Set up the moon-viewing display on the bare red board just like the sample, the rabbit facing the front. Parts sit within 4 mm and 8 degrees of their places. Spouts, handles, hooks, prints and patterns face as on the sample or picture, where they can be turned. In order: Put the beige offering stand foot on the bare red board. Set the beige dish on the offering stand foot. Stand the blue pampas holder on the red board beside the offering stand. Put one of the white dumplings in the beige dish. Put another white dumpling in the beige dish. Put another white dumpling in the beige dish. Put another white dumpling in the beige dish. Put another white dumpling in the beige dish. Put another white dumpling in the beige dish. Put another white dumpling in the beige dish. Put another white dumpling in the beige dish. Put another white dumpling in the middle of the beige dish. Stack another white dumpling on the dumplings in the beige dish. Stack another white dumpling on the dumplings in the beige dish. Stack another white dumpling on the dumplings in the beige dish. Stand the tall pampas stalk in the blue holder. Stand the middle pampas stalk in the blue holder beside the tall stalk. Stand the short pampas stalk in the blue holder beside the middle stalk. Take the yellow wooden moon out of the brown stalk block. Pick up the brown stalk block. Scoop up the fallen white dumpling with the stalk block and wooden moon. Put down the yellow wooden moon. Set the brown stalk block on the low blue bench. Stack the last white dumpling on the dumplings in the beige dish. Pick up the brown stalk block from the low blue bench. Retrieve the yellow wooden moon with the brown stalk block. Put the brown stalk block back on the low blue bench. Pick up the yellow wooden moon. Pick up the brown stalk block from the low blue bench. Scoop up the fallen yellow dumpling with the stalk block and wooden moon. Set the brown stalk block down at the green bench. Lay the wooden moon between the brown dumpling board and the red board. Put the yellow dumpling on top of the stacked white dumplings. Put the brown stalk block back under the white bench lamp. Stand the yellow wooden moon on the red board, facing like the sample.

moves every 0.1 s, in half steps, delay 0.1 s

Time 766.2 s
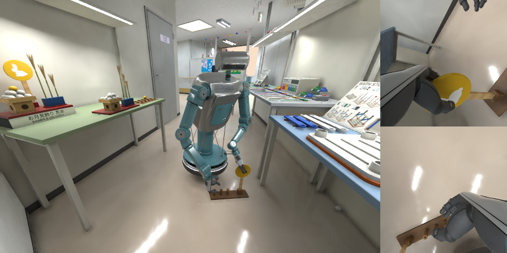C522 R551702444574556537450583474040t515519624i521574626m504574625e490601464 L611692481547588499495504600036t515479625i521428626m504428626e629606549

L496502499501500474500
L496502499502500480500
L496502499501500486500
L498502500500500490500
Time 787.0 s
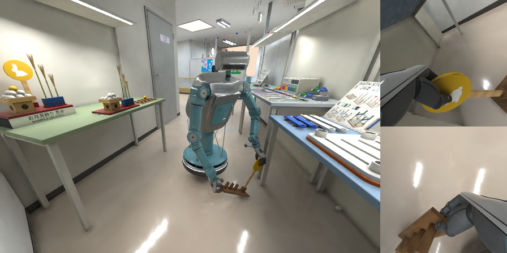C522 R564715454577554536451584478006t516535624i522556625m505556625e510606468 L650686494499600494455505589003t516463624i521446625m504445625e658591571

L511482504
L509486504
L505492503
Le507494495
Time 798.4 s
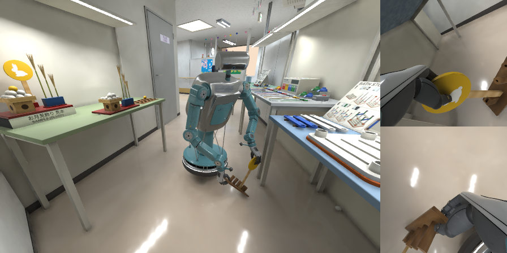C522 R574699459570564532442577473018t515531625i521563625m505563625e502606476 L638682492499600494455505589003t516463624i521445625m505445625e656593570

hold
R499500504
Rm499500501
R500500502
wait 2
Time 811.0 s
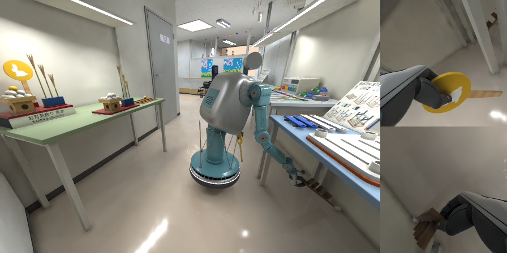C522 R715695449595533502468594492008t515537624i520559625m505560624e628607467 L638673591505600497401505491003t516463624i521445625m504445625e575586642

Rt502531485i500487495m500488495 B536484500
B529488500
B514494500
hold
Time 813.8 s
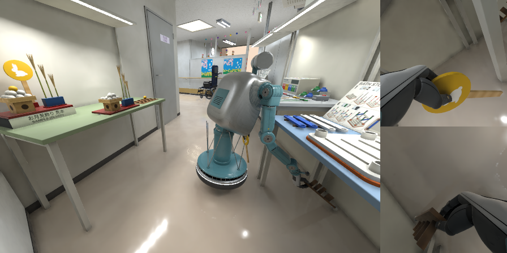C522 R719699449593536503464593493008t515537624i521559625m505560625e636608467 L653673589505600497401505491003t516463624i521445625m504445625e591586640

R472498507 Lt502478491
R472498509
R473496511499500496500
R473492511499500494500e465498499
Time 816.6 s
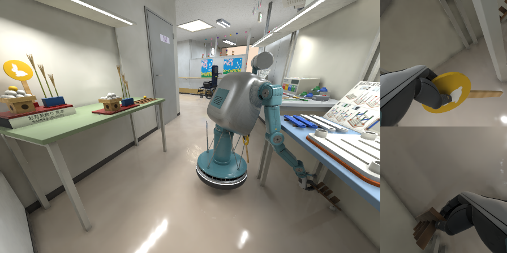C522 R727699444593537502464593493007t516537624i521559625m505560625e645606459 L653673589505600497401505491003t515463624i521445625m504445625e591586640

R420498521499500496500
R407492524499500494500
R410484523500500492500
R431480517500500492500
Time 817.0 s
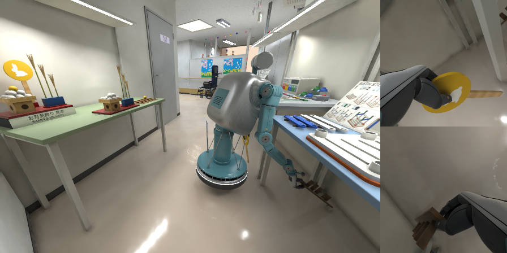C522 R710698448594535502465593493007t516537624i521559625m505560625e628607463 L653673589505600497401505491003t515463624i521445625m504445625e591586640

R457480512499500494500
R482486507t502531484m500489496
Rt502532483
R500498500
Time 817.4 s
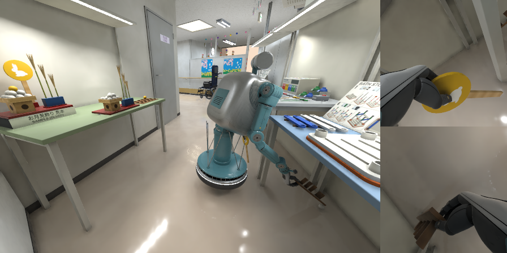C522 R702695450594533502467594492008t516537624i521559624m504559625e616606466 L653673589505600497401505491003t515463624i521445625m504445625e591586640

Rt502531484
hold
hold
hold
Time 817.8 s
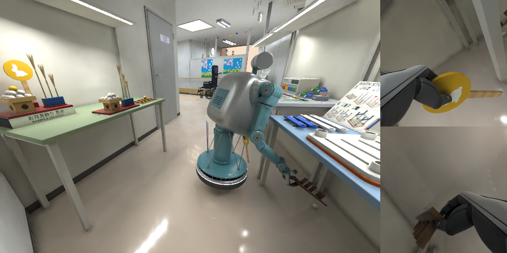C522 R702695450594533502467594493007t516537624i521560625m504560625e616606466 L653673589505600497401505491003t515463624i521445625m504445625e591586640

hold
hold
hold
hold
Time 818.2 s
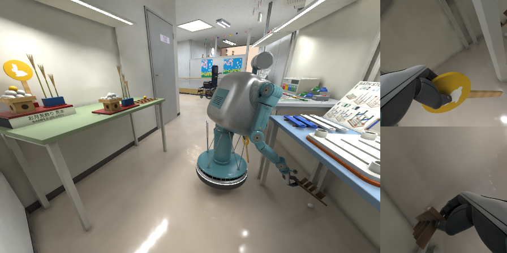C522 R702695450594533502467594493008t516537624i521560625m504560625e616606466 L653673589505600497401505491003t515463624i521445625m504445625e591586640

hold
hold
hold
hold
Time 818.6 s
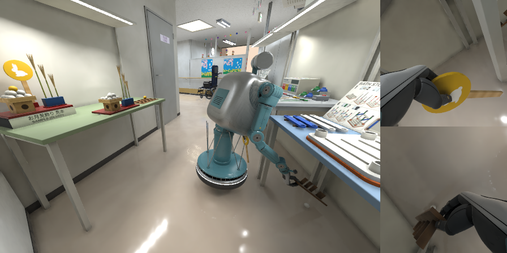C522 R702695450594533502467594493008t516537624i521560625m504560625e616606466 L653673589505600497401505491003t515463624i521445625m504445625e591586640

hold
hold
hold
hold
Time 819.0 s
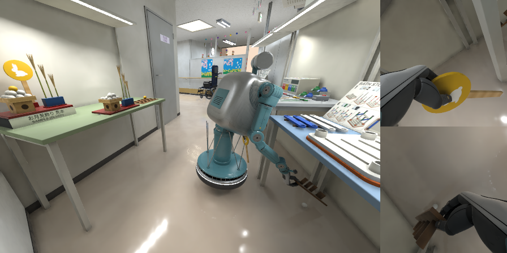C522 R702695450594533502467594493008t516537624i521560625m504560625e616606466 L653673589505600497401505491003t515463624i521445625m504445625e591586640

hold
hold
hold
hold
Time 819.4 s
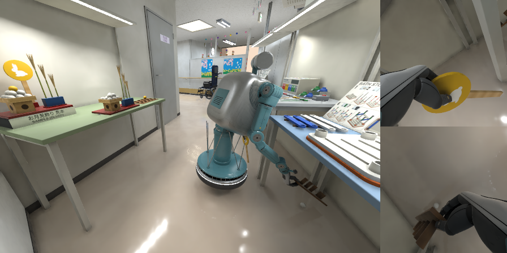C522 R702695450594533502467594493008t516537624i521560625m504560625e616606466 L653673589505600497401505491003t515463624i521445625m504445625e591586640

hold
hold
R509498498
R519498496
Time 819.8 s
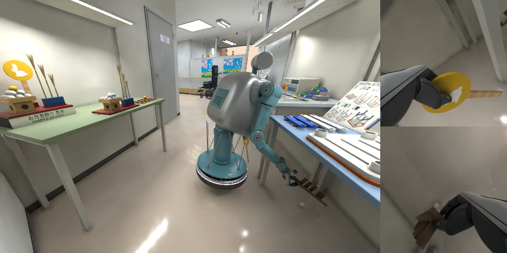C522 R702695450594533502467594493008t516537624i521560625m504560625e616606466 L653673589505600497401505491003t515463624i521445625m504445625e591586640

R535498491
R547498487
R558496485
R560496486
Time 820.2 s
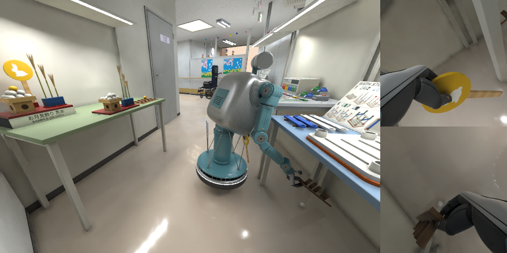C522 R710695448594533502467594493007t516537624i521560625m504560625e622607464 L653673589505600497401505491003t515463624i521445625m504445625e591586640

R558498485
R554498486
R539498489
R524496493
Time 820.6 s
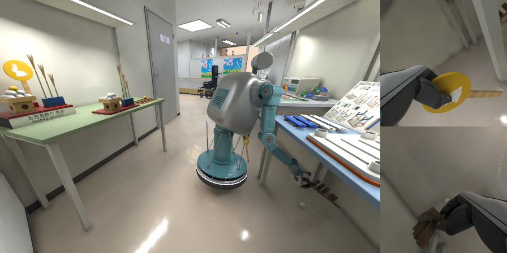C522 R722695445594533502467594493008t516537624i521560625m504560625e633607462 L653673589505600497401505491003t515463624i521445625m504445625e591586640

R511498498
R504498499500500500500
hold
hold
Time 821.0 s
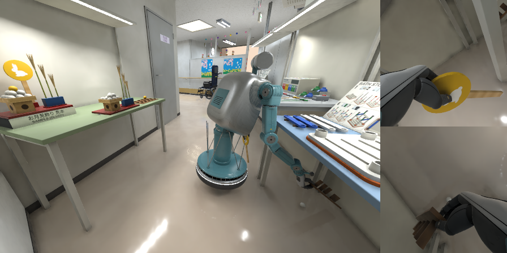C522 R724695444594534502466594493008t516537624i521560625m504560625e637607461 L653673589505600497401505491003t515463624i521445625m504445625e591586640

hold
hold
R500498502
hold
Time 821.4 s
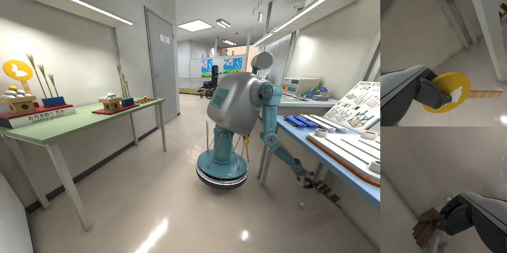C522 R724695444594534502466594493007t516537624i521560625m504560625e637607461 L653673589505600497401505491003t515463624i521445625m504445625e591586640

hold
hold
B499503498
B498511493
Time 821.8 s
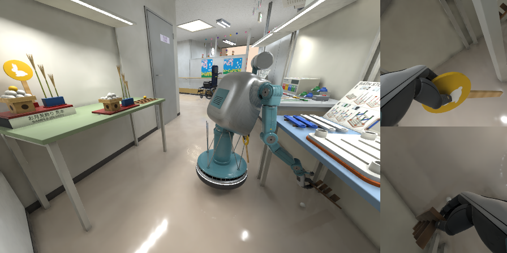C522 R724695444594534502466594493008t516537624i521560625m504560625e637607462 L653673589505600497401505491003t515463624i521445625m504445625e591586640

B496523486
B495535478
R498496502 B494545471
B493553466
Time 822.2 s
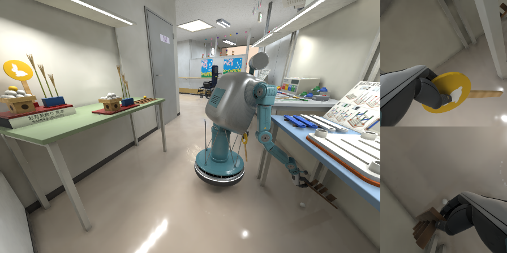C522 R716695447594534497466594494008t516537624i521560625m504560625e631607467 L652673596505600497400505496003t515463624i521445625m504445625e592586647

B492559463
B492562461
B492563460
B492562460
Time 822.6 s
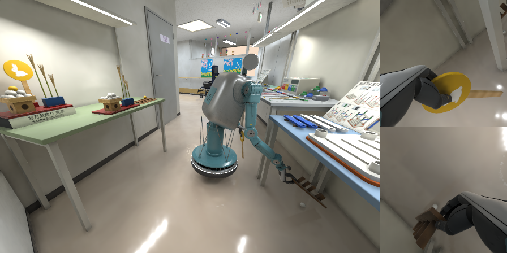C522 R697695456593534487465594498008t516537624i521560625m504560625e615607485 L650673611505600496400505507003t515463624i521445625m504445625e597586668

B492558463
B493552467
Rt501530484 B494544472
B495534478
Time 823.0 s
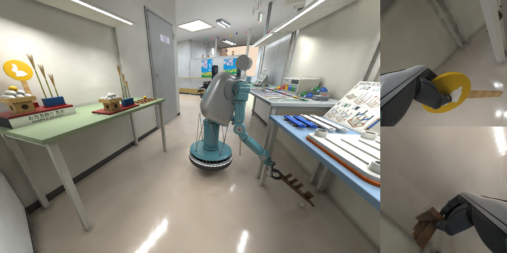C522 R680695466591534476465594502008t516537624i521560625m504560625e601607505 L651673625504600496402505518003t515463624i521445625m504445625e605586688

B497522485
B499510493
hold
hold
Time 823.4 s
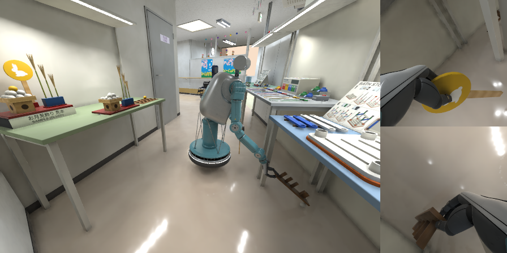C522 R674695470590534473466594503008t516537624i521559625m504560625e597607513 L651673630504600496403505522003t515463624i521445625m504445625e609586697

hold
hold
R505504497
R511508494500500498500
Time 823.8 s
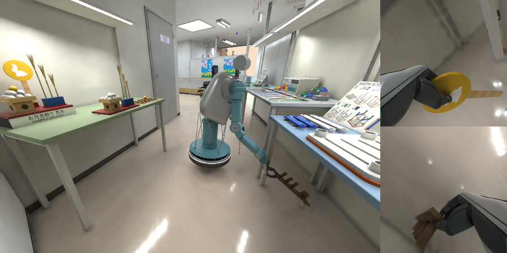C522 R675695470590534473466594503008t516537624i521559625m504560625e597607513 L651673629504600496403505522003t515463624i521445625m504445625e609586696

R516510493500500500500
R516512493500500500500
R513512495500500500500
R507510495502500502500
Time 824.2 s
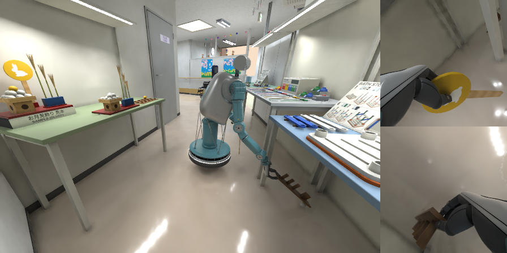C522 R678698468590535473465593504008t516537624i521559625m504560625e602606510 L651673629504600496403505522003t515463624i521445625m504445625e609586696

R493506505
R474502517
R451500533499500496500
R432498543
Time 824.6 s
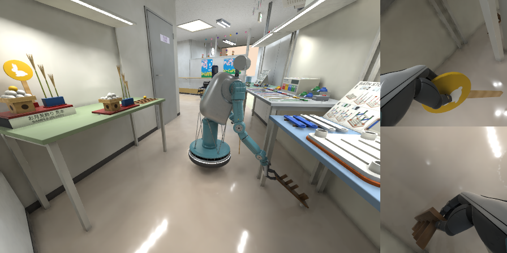C522 R675700470589537474463593505007t516537624i521559625m504560625e603606510 L651673629504600496403505522003t515463624i521445625m504445625e609586696

R420492551497500493500
R421484549495500493500
R439480539495500493500
R463480523
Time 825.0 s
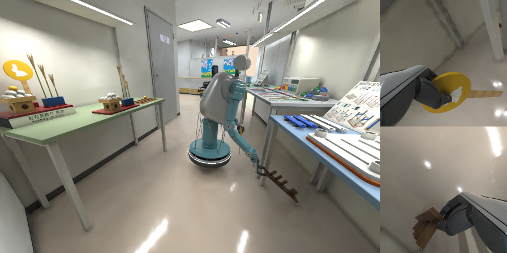C522 R658698480590534473465594503008t515537624i521559625m504560625e585607520 L651673629504600496403505522003t515463624i521445625m504445625e609586696

R485486511
R495494503
hold
R502498500499500496500
